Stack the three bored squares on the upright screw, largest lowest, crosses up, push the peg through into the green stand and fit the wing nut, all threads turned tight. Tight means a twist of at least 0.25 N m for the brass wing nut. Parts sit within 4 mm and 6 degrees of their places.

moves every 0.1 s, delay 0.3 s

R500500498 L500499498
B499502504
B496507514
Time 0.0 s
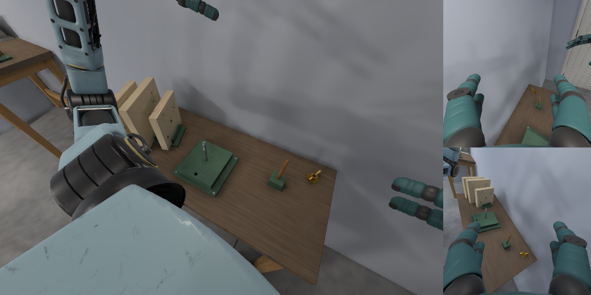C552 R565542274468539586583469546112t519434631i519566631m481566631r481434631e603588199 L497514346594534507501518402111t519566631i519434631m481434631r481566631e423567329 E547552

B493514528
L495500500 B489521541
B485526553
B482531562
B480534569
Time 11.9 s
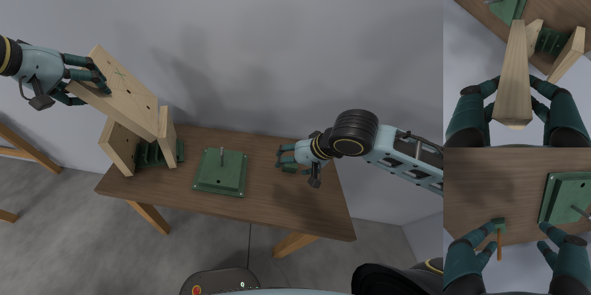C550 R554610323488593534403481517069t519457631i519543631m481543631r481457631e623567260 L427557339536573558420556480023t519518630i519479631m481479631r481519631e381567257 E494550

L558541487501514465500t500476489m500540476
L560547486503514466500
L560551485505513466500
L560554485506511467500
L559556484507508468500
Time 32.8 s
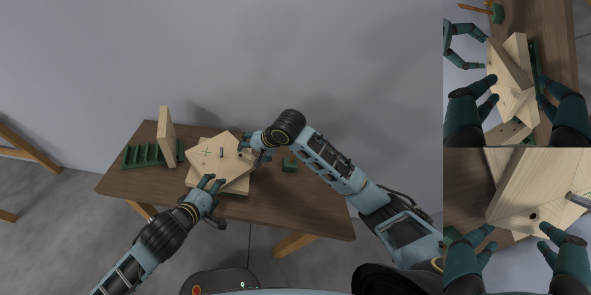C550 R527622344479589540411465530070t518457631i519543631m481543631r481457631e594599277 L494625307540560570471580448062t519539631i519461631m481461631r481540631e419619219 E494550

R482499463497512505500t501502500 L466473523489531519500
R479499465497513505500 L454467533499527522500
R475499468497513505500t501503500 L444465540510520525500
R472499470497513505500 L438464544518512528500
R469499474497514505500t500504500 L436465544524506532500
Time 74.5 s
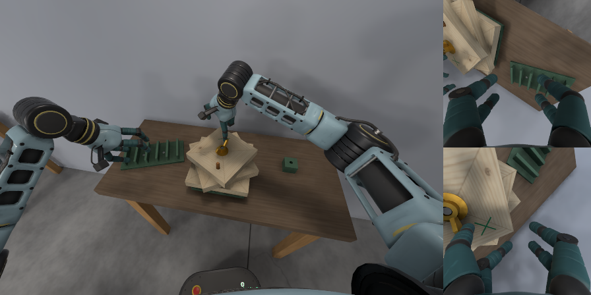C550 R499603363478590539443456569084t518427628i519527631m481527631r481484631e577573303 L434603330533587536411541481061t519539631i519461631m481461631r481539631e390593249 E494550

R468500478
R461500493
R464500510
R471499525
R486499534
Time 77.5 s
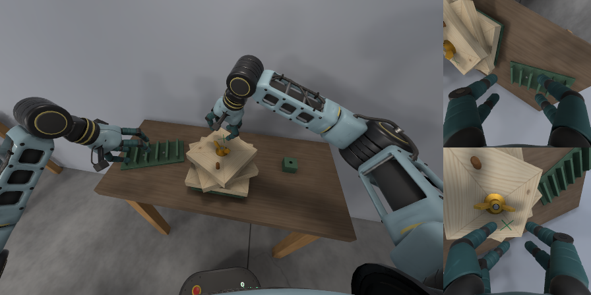C550 R499600351476594526412468535042t519462631i519521631m481521631r481479631e579569304 L434603330533587536411541481061t519539631i519461631m481461631r481539631e390593249 E494550

R501503485497443484500t500501499i500496499m500496499r500504499
R501504485498445484500t500505500i500500501m500500501r500499500
R500506486498449485500t500503499i500497499m500497499r500503499
R500511488498459488500t500503500e484493504
R500515491499470491500i500499500m500499500r500501500
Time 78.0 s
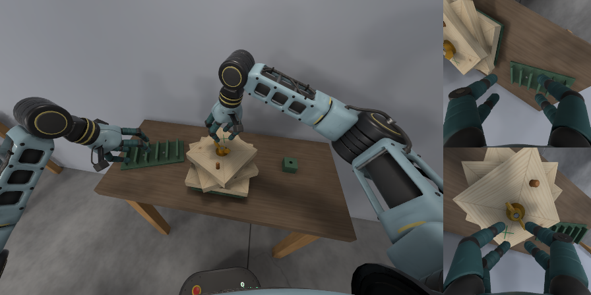C550 R500602345488599504412492453028t519475631i519519631m481519631r481481631e572565306 L434603330533587536411541481061t519539631i519461631m481461631r481539631e390593249 E494550

R501520494499482495500t500502501i500503501m500503501r500497501
R501522497i500503501m500503501r500497501
R502520498
R501516499
hold
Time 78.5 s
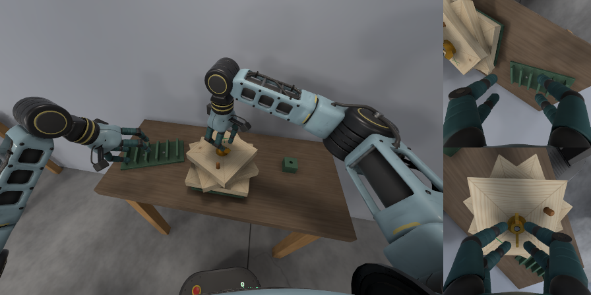C550 R500608341500600500439500421025t519479631i519520631m481520631r481480631e568564307 L434603330533587536411541481061t519539631i519461631m481461631r481539631e390593249 E494550

R501504499
hold
hold
hold
R501499499500503500500t500506500i500495500m500495500r500505500
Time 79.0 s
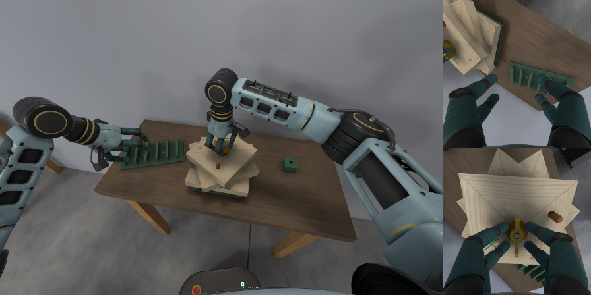C550 R500612341500600500439500421025t519479632i519520631m481520631r481480631e568566307 L434603330533587536411541481061t519539631i519461631m481461631r481539631e390593249 E494550

R501499499500508500500
R501500499500515500500t500506500i500495500m500495500r500506500
R501500499500521500500t500506500i500495500m500495500r500506500
R501500499500525500500t500506500i500495500m500495500r500505500
R501499499500527500500t500506500i500495500m500495500r500506500
R501499499500527500500t500501499i500495500m500499500r500506500
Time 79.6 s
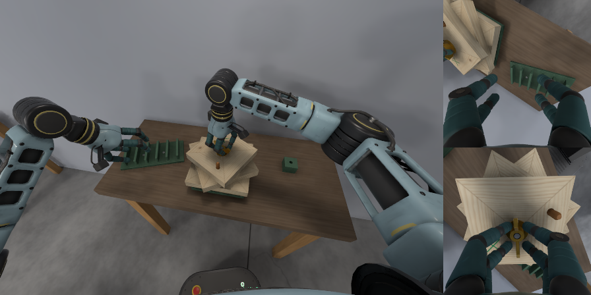C550 R500612341500600500429500430012t519487632i519515631m481515631r481486631e568566307 L434603330533587536411541481061t519539631i519461631m481461631r481539631e390593249 E494550

R500499499500527500500i500495500r500506500
R500500499500527500500i500495500r500505500
R500500499500528500500t500503499i500499499m500497499r500501499
R501500499500528500500t500513494i500486492m500482492r500514492
R501499499500527500500t500523489i500473483m500468482r500527482e500499500
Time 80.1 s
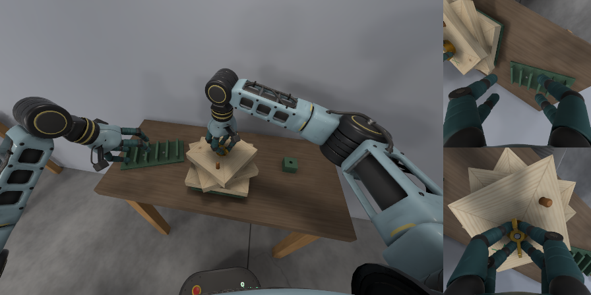C550 R500612341500600500408500462005t519487632i519508631m481514632r481493632e568568306 L434603330533587536411541481061t519539631i519461631m481461631r481539631e390593249 E494550

R501499499500527500500t500527483i500465473m500462473r500536472
R500498499501527500500t500526485i500466474m500463474r500535473
R500498499500527500500
R500498499500527500500
R500498499500528500500
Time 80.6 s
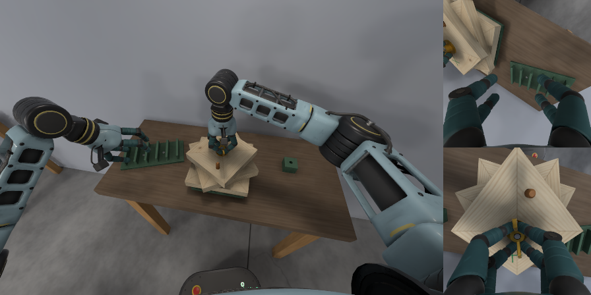C550 R500612341500600500400500496000t519491630i519506630m481510631r481495630e568568306 L434603330533587536411541481061t519539631i519461631m481461631r481539631e390593249 E494550

R500498499500528500500
R500498499500528500500
R500498499500527500500
R500498499500527500500
R500498499500527500500
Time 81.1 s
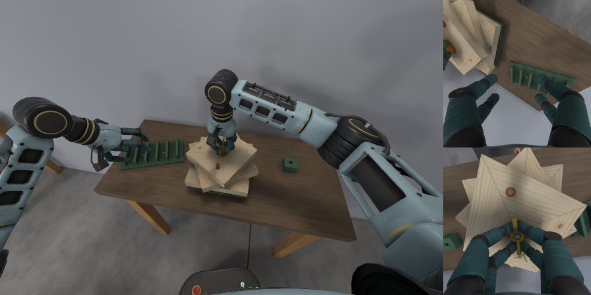C550 R500613341500600500408500538000t519491630i519506630m481510631r481495630e567570306 L434603330533587536411541481061t519539631i519461631m481461631r481539631e390593249 E494550

R500498499500528500500
R500498499501527500500
R500498499501522500500
R500498499500517500500
R500499499500497500500
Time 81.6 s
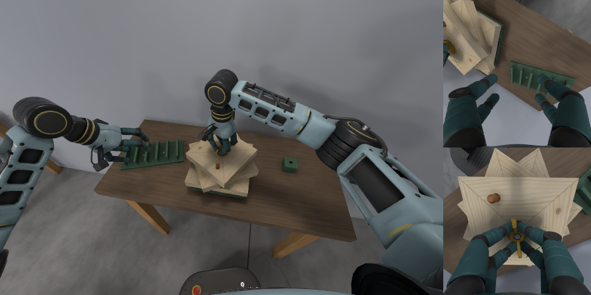C550 R500613341500600500426500567000t518490631i519505630m481511631r481495630e567571306 L434603330533587536411541481061t519539631i519461631m481461631r481539631e390593249 E494550

Ri500468476m500462473r500533474
hold
hold
Ri500467475r500534473
Rt500518491i500475484m500473484r500526483
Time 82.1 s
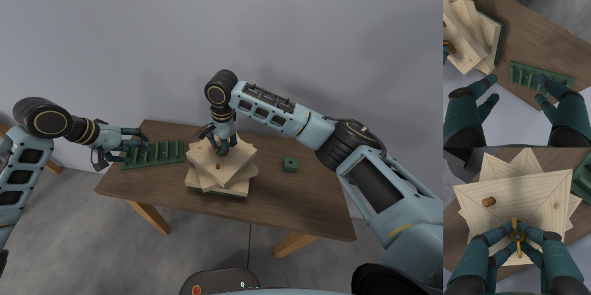C550 R500613341500600500432500573000t518490630i519506630m481510631r481495630e566571306 L434603330533587536411541481061t519539631i519461631m481461631r481539631e390593249 E494550

Rt500506498i500492496m500491496r500508496
R501499499500499500500t500499500i500501500m500501500r500499500
R501499499500498500500t500497500i500503500m500503500r500497500
R501499499500497500500t500495500i500506500m500505500r500494500
R501497499t500483500i500519500m500516500r500480500
R501494499500498500500t500486500m500513500
R501488498t500492500i500512501r500487500
R503481497501499500500i500505500r500496500
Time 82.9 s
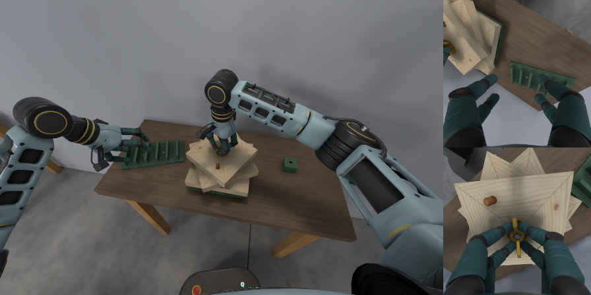C550 R500612341500600500430500571009t518485631i519511630m481515631r481489631e567571306 L434603330533587536411541481061t519539631i519461631m481461631r481539631e390593249 E494550

R507474494504499500500m500501500r500499500e511483502
R514469489507497500500e522476501
R523466481511492500500e538470497
R532466474515487500500e548475491
R538466469518483500500e554479485
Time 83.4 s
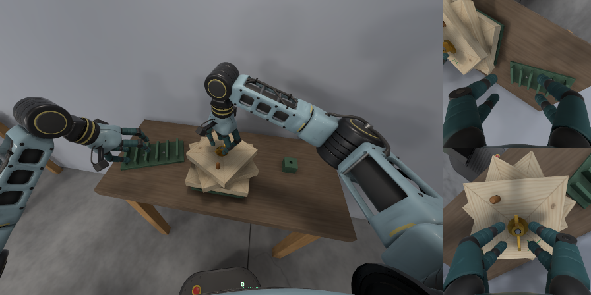C550 R501606340500600502428498570036t518474631i519526631m481526631r481474631e570567306 L434603330533587536411541481061t519539631i519461631m481461631r481539631e390593249 E494550

R542467466519482500500
R540470467519482500500
R536474471517484500500
R527480478513487500500
R519486484508491499500
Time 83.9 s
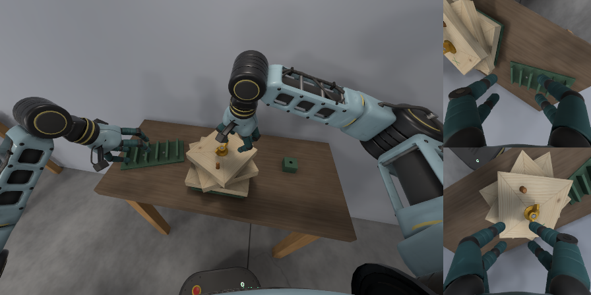C550 R513593332497597523418484555036t518474631i519526631m481526631r481474631e586559302 L434603330533587536411541481061t519539631i519461631m481461631r481539631e390593249 E494550

R511493491504495499500
hold
R502499498
hold
hold
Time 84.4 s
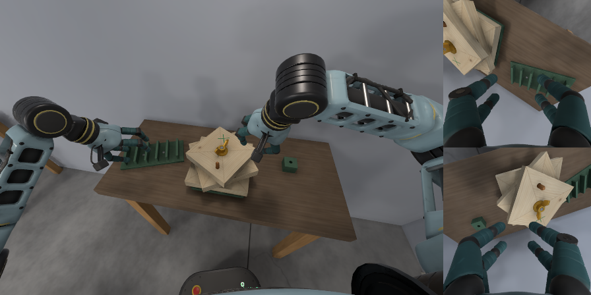C550 R523585324491591539410476536036t518474631i519526631m481526631r481474631e601556294 L434603330533587536411541481061t519539631i519461631m481461631r481539631e390593250 E494550

hold
R500499499
hold
hold
hold
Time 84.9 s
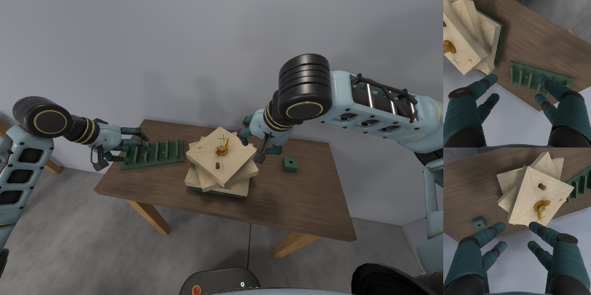C550 R524585323491591540410476535036t518474631i519526631m481526631r481474631e601556294 L434603330533587536411541481061t519539631i519461631m481461631r481539631e390593250 E494550

hold
hold
hold
hold
hold
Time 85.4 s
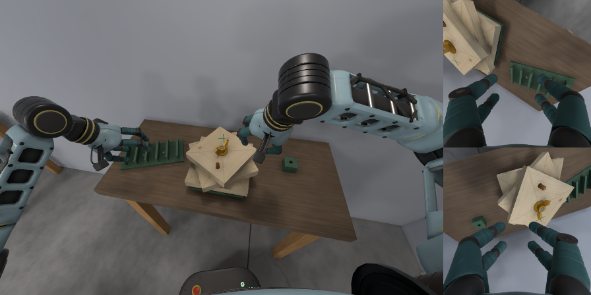C550 R524585323492591540410476536036t518474631i519526631m481526631r481474631e601556294 L434603330533587536411541481061t519539631i519461631m481461631r481539631e390593249 E494550

done
